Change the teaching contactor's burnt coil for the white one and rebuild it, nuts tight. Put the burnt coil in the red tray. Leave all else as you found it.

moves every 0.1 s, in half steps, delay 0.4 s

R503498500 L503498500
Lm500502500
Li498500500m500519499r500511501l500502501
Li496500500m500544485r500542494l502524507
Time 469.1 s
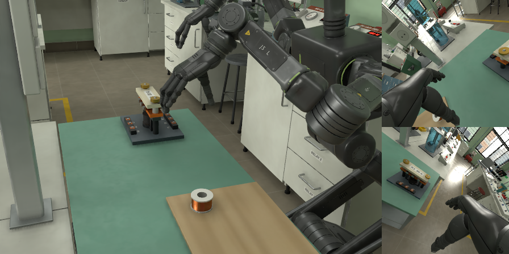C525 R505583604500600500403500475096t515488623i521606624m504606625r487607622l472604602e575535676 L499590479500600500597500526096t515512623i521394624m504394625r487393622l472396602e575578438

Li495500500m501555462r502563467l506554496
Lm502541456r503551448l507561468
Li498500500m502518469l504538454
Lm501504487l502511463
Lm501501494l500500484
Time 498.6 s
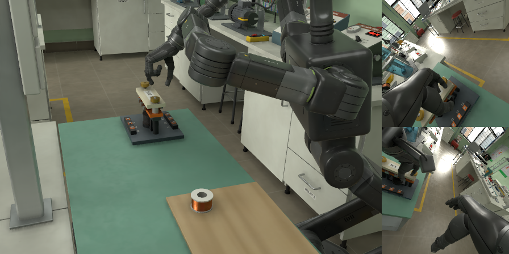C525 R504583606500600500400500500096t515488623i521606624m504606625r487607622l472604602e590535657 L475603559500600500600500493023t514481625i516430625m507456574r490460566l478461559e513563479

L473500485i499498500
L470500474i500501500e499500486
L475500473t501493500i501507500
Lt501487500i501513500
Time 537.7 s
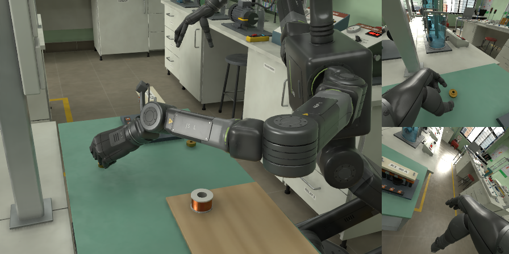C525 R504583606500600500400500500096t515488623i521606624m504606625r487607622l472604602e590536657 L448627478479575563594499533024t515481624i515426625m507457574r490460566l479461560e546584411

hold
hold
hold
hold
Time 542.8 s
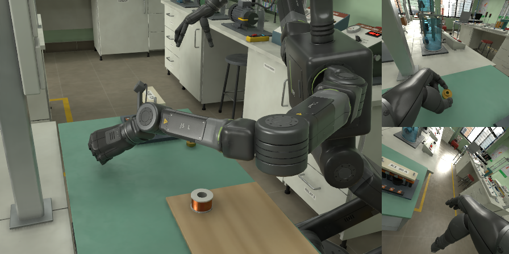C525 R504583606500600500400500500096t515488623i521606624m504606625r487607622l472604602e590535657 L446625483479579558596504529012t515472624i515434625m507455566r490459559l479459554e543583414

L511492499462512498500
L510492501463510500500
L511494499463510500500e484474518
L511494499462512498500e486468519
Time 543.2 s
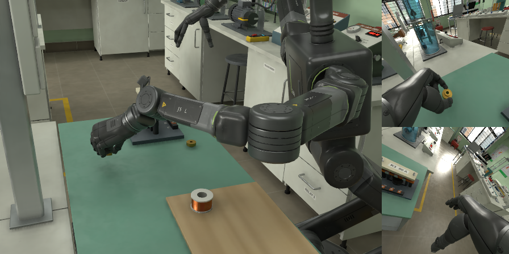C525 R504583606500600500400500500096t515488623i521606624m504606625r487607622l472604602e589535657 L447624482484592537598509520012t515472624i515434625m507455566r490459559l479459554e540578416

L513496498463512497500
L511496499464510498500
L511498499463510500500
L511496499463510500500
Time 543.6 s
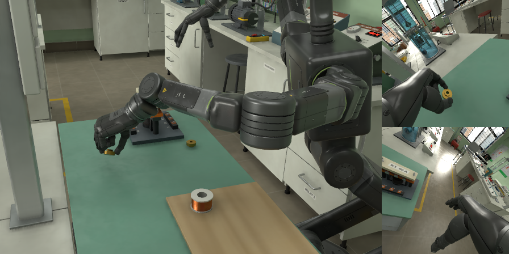C525 R504583606500600500400500500096t515488623i521606624m504606625r487607622l472604602e590535657 L449624481487598512599512509012t515472624i515434625m507455566r490459559l479459554e536573420

L513496498462512498500
L513496498463512497500
L514498499464510498500
L514500499463510500500e485478527
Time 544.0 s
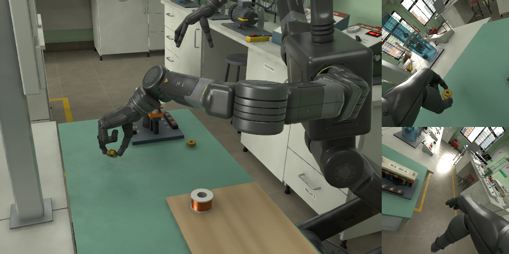C525 R504583606500600500400500500096t515488623i521606624m504606625r487607622l472604602e590535657 L451624480488598486599512498012t515472624i516434625m507455566r490459559l479459554e533569424

L511500499463512500500
L510502498462512498500
L510502498462510498500
L510506501464510498500
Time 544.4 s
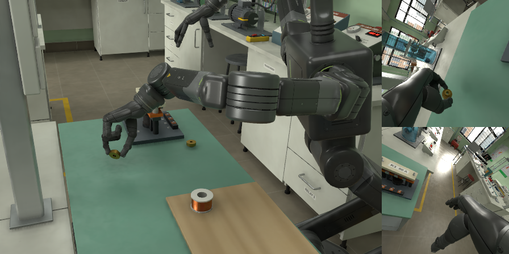C525 R504583606500600500400500500096t515488623i521606624m504606625r487607622l472604602e590535657 L454623478487591462599509487012t515472624i516434625m507455566r490459559l479459554e530566429

L510520501472508499500
L511542496484506500500t502495499r500499500e487514515
L508548494494502500500e491516508
L504534495
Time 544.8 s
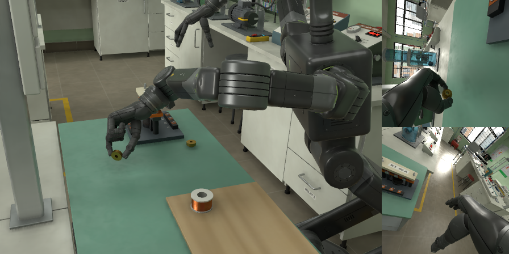C525 R504583606500600500400500500096t515488623i521606624m504606625r487607622l472604602e590535657 L455623477484578439597503477012t515472624i516434625m507455566r490459559l479459554e526562435

L504516498
L503504500
hold
L501498498
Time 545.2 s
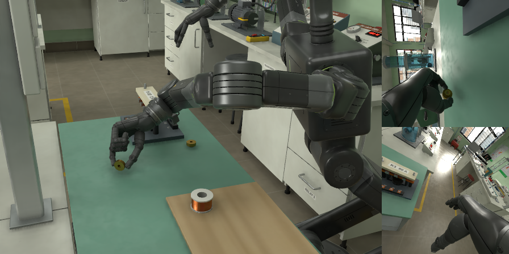C525 R504583606500600500400500500096t515488623i521606624m504606625r487607622l472604602e590536657 L457632477481571432597500474013t517472624i516434625m507455566r490458559l479459554e523565439

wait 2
Lt499495499
Lt500498500i500502500
L501500498t500501500i500499500
hold
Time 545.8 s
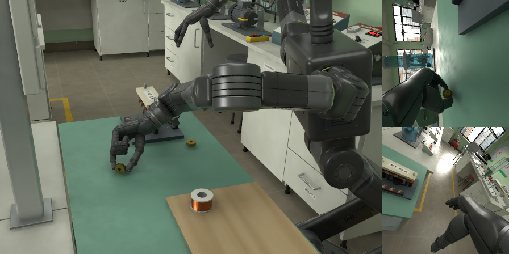C525 R504583606500600500400500500096t515488623i521606624m504606625r487607622l472604602e590536657 L457633476482571432597500474013t517472624i516434625m507455566r490458559l479459554e523565439

Lt500502500i500498500
Lt500502500i500498500
L502496501t500504500i500497500
L505486510t500506500i500494500m500501503r500500502l500500502
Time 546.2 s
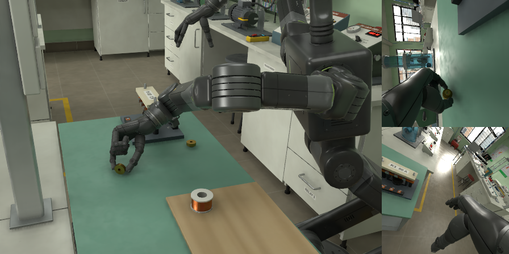C525 R504583606500600500400500500096t515488623i521606624m504606625r487607622l472604602e590536657 L457633476482571432597500474014t517473624i515433625m507455566r490458559l479459554e523565439

L507474517t499505500m500501505r500501505l500501504
L508462518507500498500m499500506
L505458512517500496500m499500505r500502503l501501503
L502466501528500492500r500500502l500500502
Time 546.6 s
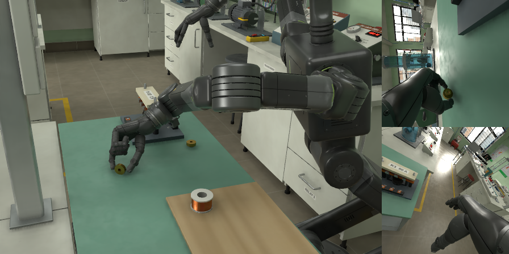C525 R504583606500600500400500500096t515488623i521606624m504606625r487607622l472604602e590536657 L457633477482571432597500474018t516476624i515430625m507455566r490458559l479459554e523565439

L501480493532500491500m500500502r500500502
L499488489535500490500l500500501
L499488489535500490500e528502461
L498488487536500489500
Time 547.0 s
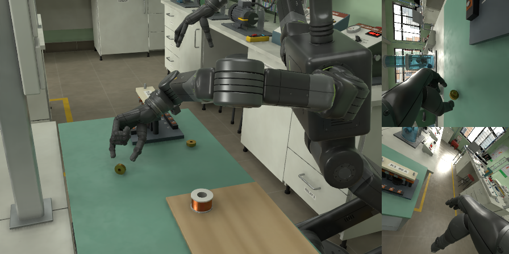C525 R504583606500600500400500500096t515488623i521606624m504606625r487607622l472604602e590535657 L458625480484579440597500474024t516480624i515426625m506456573r490460564l479461558e526562436

L498486487536500492500
L499490486536500492500
L498490485535500490500
L498490485535500490500
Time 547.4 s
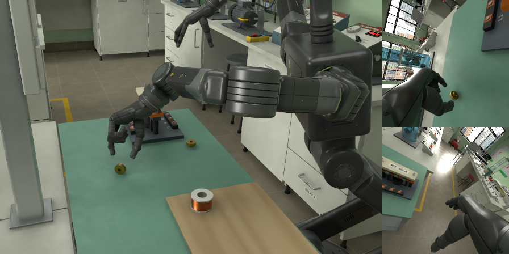C525 R504583606500600500400500500096t515488623i521606624m504606625r487607622l472604602e590535657 L458624479489590459596500474024t516480624i515426625m506456574r490460566l478461559e530563430

L498490485533500492500
L499492486527500494500
L499494492517500496500
hold
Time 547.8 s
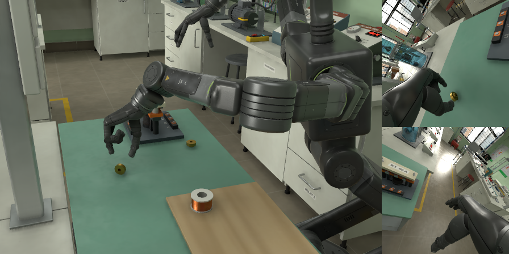C525 R504583606500600500400500500096t515488623i521606624m504606625r487607622l472604602e590535657 L457622477497599486596500474024t516480624i515426625m506456574r490460566l478461559e537567420

L501496498
hold
hold
hold
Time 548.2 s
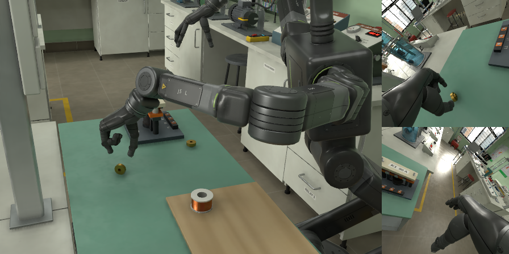C525 R504583606500600500400500500096t515488623i521606624m504606625r487607622l472604602e590535657 L457621476500600500596500474024t516480624i515426625m506456574r490460566l478461559e540570418

L501500498504500498500
L501502496510500498500
L499504489520500496500
L498504485527500494500
L496506480531500492500
L497506482532500491500
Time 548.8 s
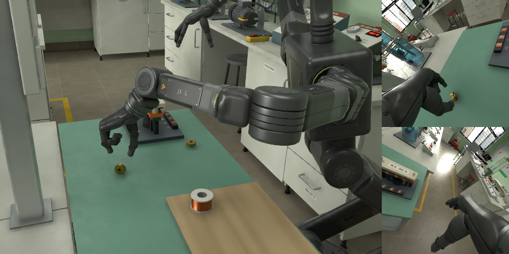C525 R504583606500600500400500500096t515488623i521606624m504606625r487607622l472604602e590535657 L457621476500600501596500474024t516480624i515426625m506456574r490460566l478461559e540570417

L499506480533500489500e513522488
L497506482535500490500e512524489
L496506480533500492500e507528492
L496508480533500492500e504532495
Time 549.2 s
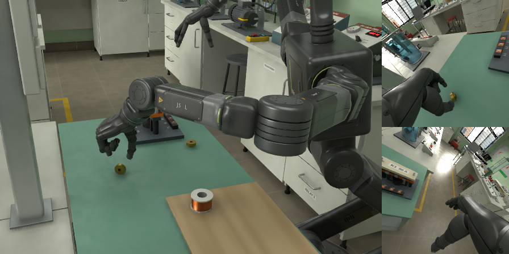C525 R504583606500600500400500500096t515488623i521606624m504606625r487607622l472604602e590535657 L456623473506598521596500474024t516480624i515426625m506456574r490460566l478461559e543576414

L496508483535500490500
L499508486533500492500
L499510489531500492500
L499510492528500492500
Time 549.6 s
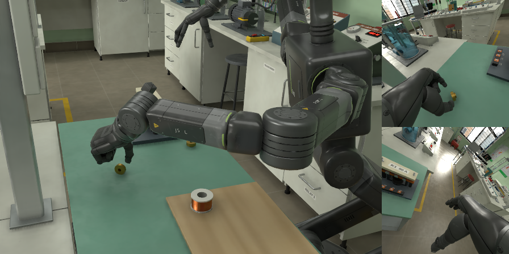C525 R504583606500600500400500500096t515488623i521606624m504606625r487607622l472604602e590535657 L455624470512589544596500473024t516480624i515426625m506456574r490460566l478461559e545581412

L502514501520500496500
L503516508510500498500
L503510508
L502502504
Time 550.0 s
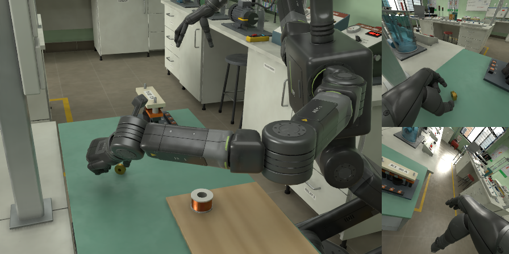C525 R504583606500600500400500500096t515488623i521606624m504606625r487607622l472604602e590535657 L455626468517577561596500473024t516480624i515426625m506456574r490460566l478461559e545586412

hold
hold
hold
L503500503
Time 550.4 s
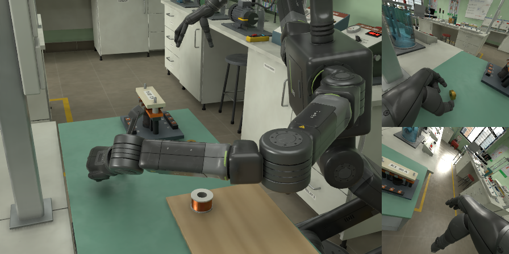C525 R504583606500600500400500500096t515488623i521606624m504606625r487607622l472604602e590535657 L455629469519571568596500473024t516480624i515426625m506456574r490460566l478461559e545590413

L503502505
L505506507
L505506507
L505506507
L503504508
L503504508
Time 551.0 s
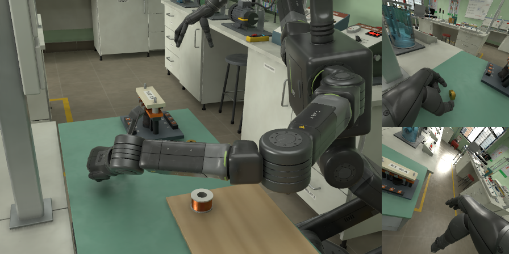C525 R504583606500600500400500500096t515488623i521606624m504606625r487607622l472604602e590535657 L455629470519571568596500473024t516480624i515426625m506456574r490460566l478461559e545590413

L503504508
L505504507
L505504507
L503504505
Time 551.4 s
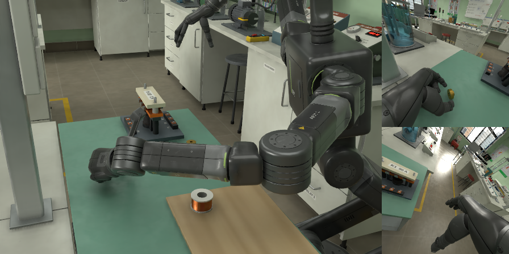C525 R504583606500600500400500500096t515488623i521606624m504606625r487607622l472604602e590535657 L456631471519571568596500473024t516480624i515426625m506456574r490460566l478461559e545591413

L502504507
hold
hold
hold
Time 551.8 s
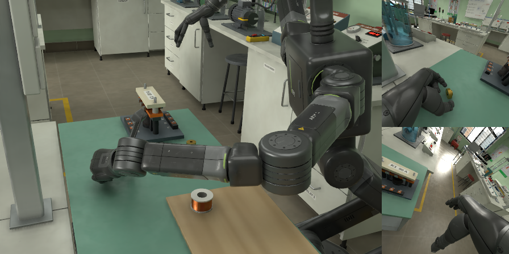C525 R504583606500600500400500500096t515488623i521606624m504606625r487607622l472604602e590535657 L456633473519571568596500473024t516480624i515426625m506456574r490460566l478461559e545592413

Lt499497500i499503500
Lt499492500i499508500
Lt500488500i500512500
Lt500489500i501513500
Lt500499499i500503499
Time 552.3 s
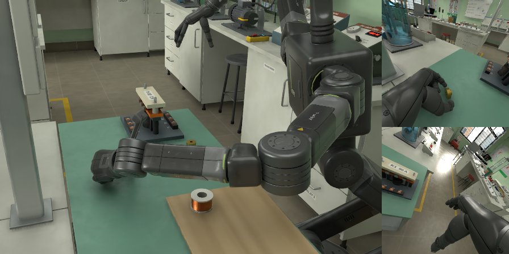C525 R504583606500600500400500500096t515488623i521606624m504606625r487607622l472604602e590535657 L456633474519571568596500473024t515480624i515426625m506456574r490460566l478461559e545592413

Lt500495498i501507497m500500499r500500499l501500499
Lt501489497i502511496m500500497r500500497l501500497
Lt502487497i502511497
Lt502486496i502511497m500500497r500500497
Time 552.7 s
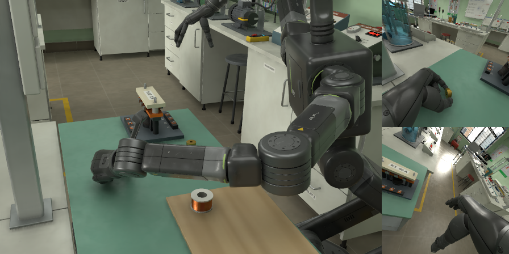C525 R504583606500600500400500500096t515488623i521606624m504606625r487607622l472604602e590535657 L456633473519571568596500473012t515472625i515434627m506456574r490460566l478461559e545592413

Li501512497m500500497r500500497l501500498
Lm500500497l501499498
Lt501488497m500500497r500500497l500500498
Li502513496m500500497r500500497l500500498
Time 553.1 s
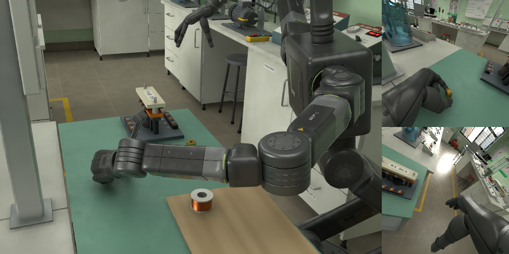C525 R504583606500600500400500500096t515488623i521606624m504606625r487607622l472604602e590535657 L456633473519571568596500473011t515472624i516435625m506456571r490460563l479461557e545592413

hold
L503490500m500500497r500499498l500499498
L503474500
L504460498496500502500e501474496
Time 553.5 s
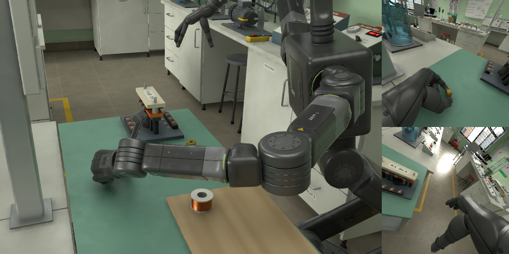C525 R504583606500600500400500500096t515488623i521606624m504606625r487607622l472604602e590535657 L456633473519571568596500473011t515471624i515435625m506456567r490460559l479460554e545592413

L504452495489500504500i502512497m500499498r500499499l500499499
L507458495479500506500
L507474498471500506500
L504486501467500508500r499499499l500499499
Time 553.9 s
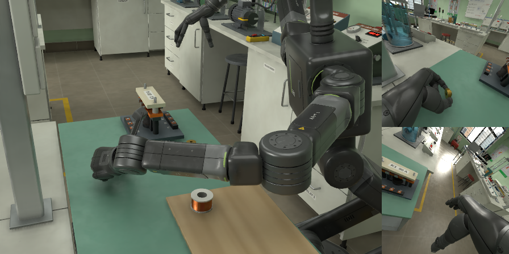C525 R504583606500600500400500500096t515488623i521606624m504606625r487607622l472604602e590535657 L456630473519571568596500474011t515472624i515435625m506456564r490459558l479459552e545591413

L504492501465500510500
L506492502464500511500
L506492502464500511500
L506492502462502510500e493466508
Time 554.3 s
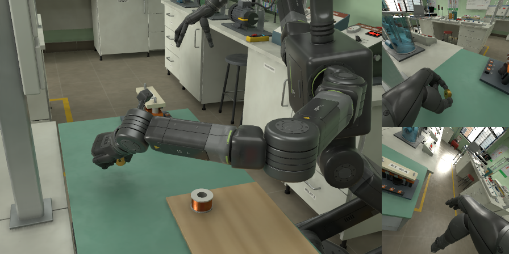C525 R504583606500600500400500500096t515488623i521606624m504606625r487607622l472604602e590535657 L457624472515584553596500474012t515472624i515435625m506455563r490458557l478458551e546582411

L507496501464500508500e492466509
L507496501465500510500
L506496500464500511500
L506496500464500511500
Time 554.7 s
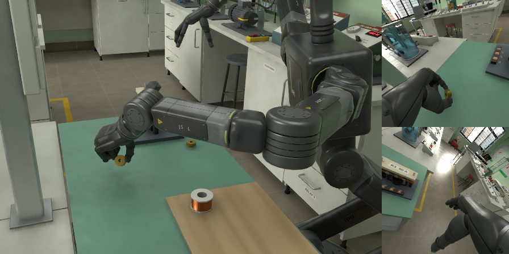C525 R504583606500600500400500500096t515488623i521606624m504606625r487607622l472604602e590535657 L457624471509594532596500474012t515472624i515435625m506455563r490458556l478458551e546578412

L506498502464500508500
L506498502464500508500
L506498500464500511500
L506500500464500511500e484478518
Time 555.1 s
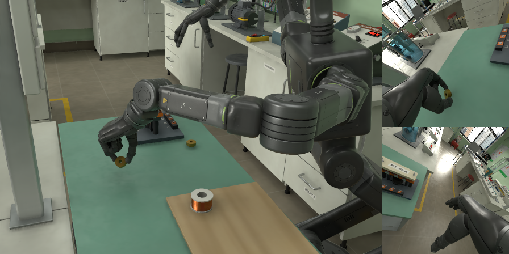C525 R504583606500600500400500500096t515488623i521606624m504606625r487607622l472604602e590535657 L458623470502600506596500474012t515472624i515435625m506455563r490458556l478458551e544572413

L507502501465500510500
L506500502464500508500
L507502501462500510500
L506502500464500511500
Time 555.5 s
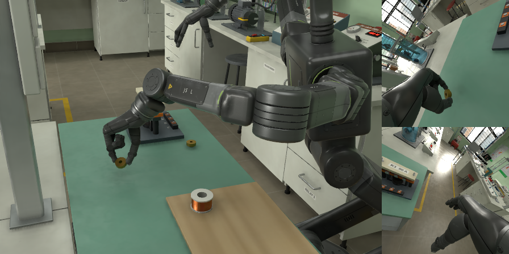C525 R504583606500600500400500500096t515488623i521606624m504606625r487607622l472604602e590535657 L459624469495598480597500474012t515472624i516435625m506455563r490458556l478458551e541568417

L504504501465500510500
L504504501464500508500
L504504501464500508500e473490535
L507518498472500508500t502487497r500499500
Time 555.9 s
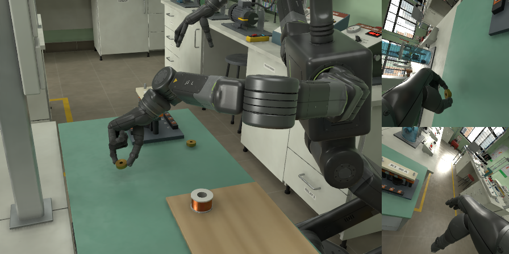C525 R504583606500600500400500500096t515488623i521606624m504606625r487607622l472604602e590535657 L459624469488589456597500474012t515472624i516435625m506455563r490458556l478458551e537565421

L507542495485500505500
L507550492e488522508
L502536494e493512505
L501516498
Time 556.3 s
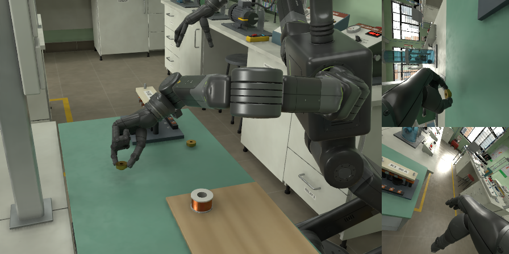C525 R504583606500600500400500500096t515488623i521606624m504606625r487607622l472604602e590535657 L460625468483574435597500474012t515472624i516435625m506455563r490458556l478458551e531563428

hold
hold
hold
L501498498t501491498i501509498
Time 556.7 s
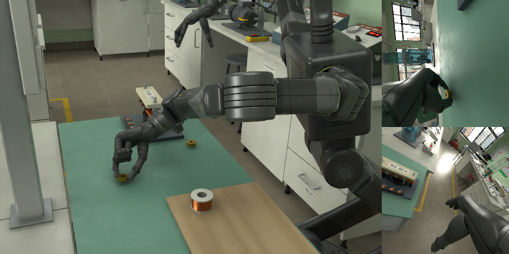C525 R504583606500600500400500500096t515488623i521606624m504606625r487607622l472604602e590535657 L460634467482571432597500474012t516472624i515435625m506455563r490457556l478458551e529567430

L501500498t500497499i500503499
Lt500501500i500499500
Lt500501500i500499500
Lt500502500i500498500
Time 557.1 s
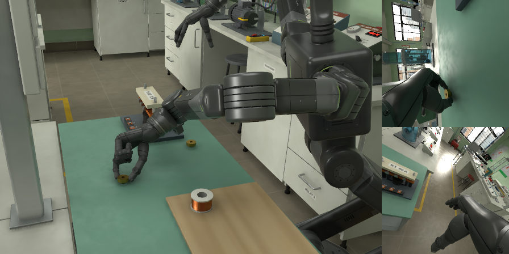C525 R504583606500600500400500500096t515488623i521606624m504606625r487607622l472604602e590535657 L460634467482571432597500474012t516472624i515435625m506455563r490457556l478458551e529567430

L502496501t500502500i500498500
L505486510t500506500i500495500m500501502r500501501l500501501
L506474518t500506500i500494500m500501505r500500503l501502504
L507464519508500499500t500505500i500495500m500502507r500501504l500501503
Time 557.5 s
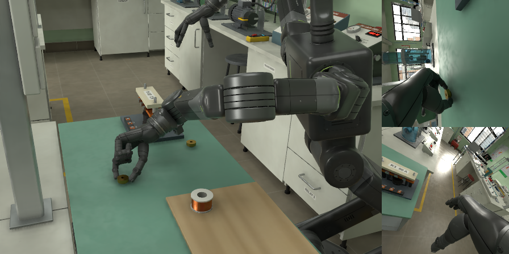C525 R504583606500600500400500500096t515488623i521606624m504606625r487607622l472604602e590535657 L460634467482571432597500474014t515473624i515433626m506455563r490457556l478458551e529567430

L506460511517500496500m500501507r500501503l501502505
L503466500525500493500m500500506r500503504l500500503
L500478494532500491500r500502504l500500503
L499486489535500490500r500502503l500500502
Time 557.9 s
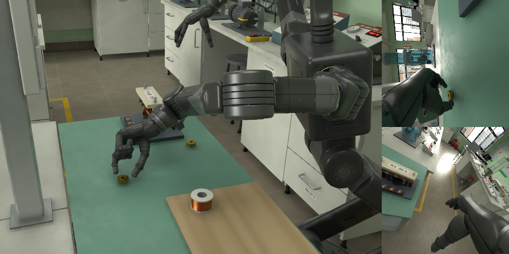C525 R504583606500600500400500500096t515488623i521606624m504606625r487607622l472604602e590535657 L461630470482572433597500474023t515480624i515427626m506456567r490458559l478459554e529565431

L499488489538500490500m500500501r500500502e533502465
L499488489538500490500m500500501r500500502e533506465
L498488487536500492500l501500501e532512467
L499490486535500490500e529518470
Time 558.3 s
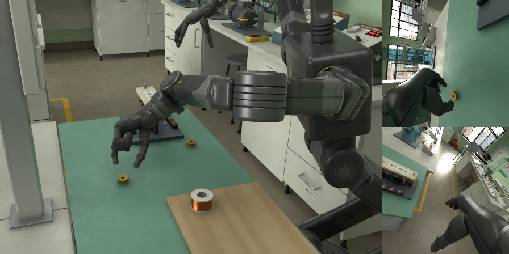C525 R504583606500600500400500500096t515488623i521606624m504606625r487607622l472604602e590535657 L461626470486584447597500474024t515480624i515426626m506457573r490460563l478460557e533564426

L498486485535500490500r500499501e529514472
L499490483535500490500l500501501e527514475
L498492485533500492500e523512480
L498492487527500494500
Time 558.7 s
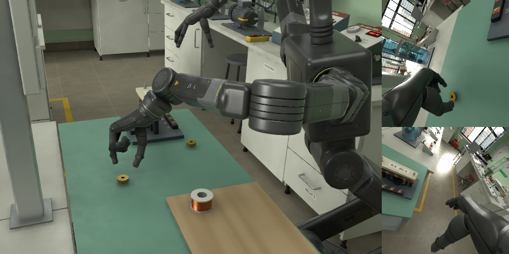C525 R504583606500600500400500500096t515488623i521606624m504606625r487607622l472604602e590536657 L461624469493596474597500474024t515481624i515426626m506457574r490461565l479460559e541567417

L498492493517500496500
hold
hold
L503498500
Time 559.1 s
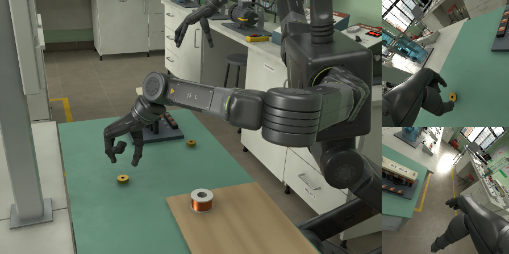C525 R504583606500600500400500500096t515488623i521606624m504606625r487607622l472604602e589536657 L460623467499600497597500474024t515481624i515426626m506457574r490460566l478461560e546569413

hold
hold
hold
L502490513500496500500t500505500i500495500
L506482529500494500500t500511500i500489500
